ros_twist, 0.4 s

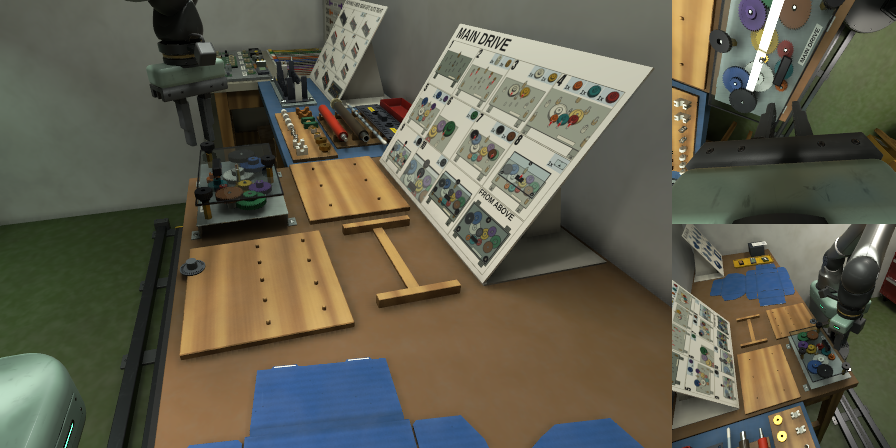R 294 528 117, 0 1 -100, -86 -50 0, 23. Base. Camera 365 -201 362, 19 83 -53, 97 -23 -2

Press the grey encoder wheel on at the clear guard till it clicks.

twist: {linear: {x: -0.018, y: -0.224, z: -0.014}, angular: {x: -0.01, y: 0.00, z: 0.50}}
gripper: {position: 0.023}
cmd_vel: {linear: {x: 0.000, y: 0.000}, angular: {z: 0.000}}
